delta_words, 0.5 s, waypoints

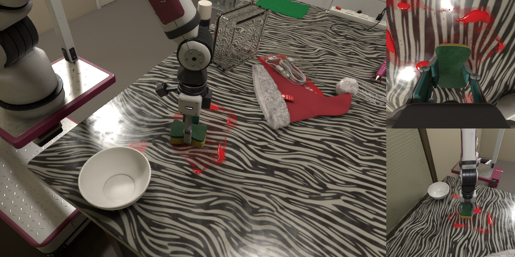R 29 518 451, 1 100 -1, -15 -1 -99, 48. Camera 547, 6 75 66, 100 -8 0

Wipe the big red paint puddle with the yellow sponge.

R left 2 down 2 away 28 tipaway 0 close 1
